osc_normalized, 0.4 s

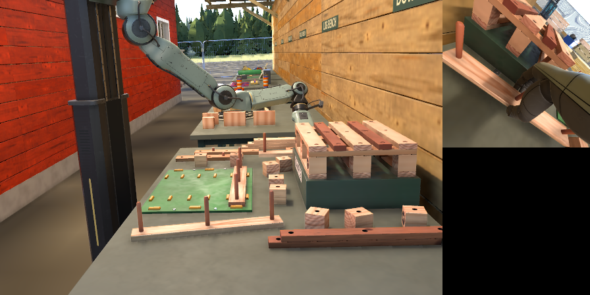R 669 255 56, 0 0 -100, 29 -96 0, 44, tips 20 27 148, 27 90 150, 5 90 149, -16 88 145. Base. Camera 828 -1412 459, -30 93 -22, 95 29 -5

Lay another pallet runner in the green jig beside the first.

[-0.002, -0.002, 0.231, 0.000, 0.000, 0.000, 0.49, 0.000, 0.000, 0.000, 0.000, 0.000, 0.000, 0.000, 0.000, 0.000, 0.000, 0.000, 0.000, 0.000, 0.000, 0.000]
